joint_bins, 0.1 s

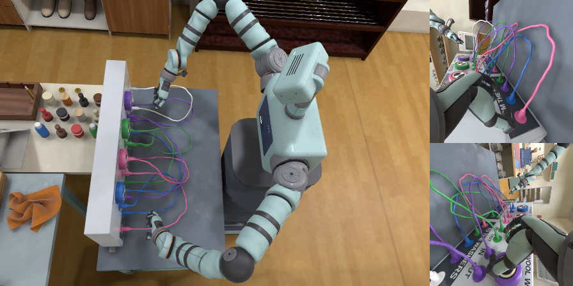R joints 113 72 -134 114 51 5 -3, 492 -201 243, 58 0 -82, 0 100 0, 35, tips 13 7 94, 12 72 94, 6 36 62. L joints 87 73 -124 96 26 20 -1, 506 297 134, 57 0 -82, 0 100 0, 29, tips 12 -11 90, 13 -68 91, 6 -37 63. Torso joints 328. Base. Camera 412 526 1382, -13 -42 -90, -99 4 12

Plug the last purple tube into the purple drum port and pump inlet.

142 132 112 132 122 136 130 111 128 128 128 128 128 128 128 128 128 141 139 117 135 116 134 135 91 128 128 128 128 128 128 128 128 128 128 128 128 128
